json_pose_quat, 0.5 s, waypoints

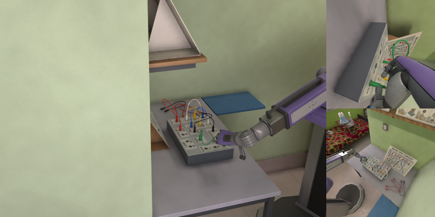R 511 -265 896, -61 -51 -60, 64 -77 0, 9, tips 17 28 104, 17 68 105, 6 35 83, -9 30 75, -18 31 66. Base. Camera 1702 817 1928, -53 -71 -47, -80 60 0
{"arm": {"position": [0.511, -0.265, 0.896], "rotation": [0.153, 0.840, 0.305, -0.421], "gripper": 0.009, "thumb": [0.017, 0.028, 0.104], "index": [0.017, 0.068, 0.105], "middle": [0.006, 0.035, 0.083], "ring": [-0.009, 0.030, 0.075], "little": [-0.018, 0.031, 0.066]}, "base": [0.000, 0.000, 0.000]}

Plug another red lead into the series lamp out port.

{"arm": {"position": [0.538, -0.245, 0.970], "thumb": [0.018, 0.027, 0.104], "index": [0.017, 0.067, 0.105], "middle": [0.006, 0.036, 0.086], "ring": [-0.009, 0.031, 0.078], "little": [-0.018, 0.032, 0.071]}}
